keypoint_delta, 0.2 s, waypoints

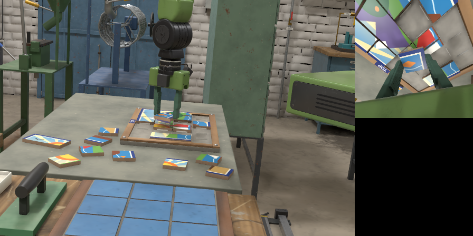R -6 350 1464, 0 100 0, 89 0 -46, 54. Base. Camera 391, 2 24 97, 100 -8 0

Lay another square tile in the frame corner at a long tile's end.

R525500471520500508481500490 B500500500
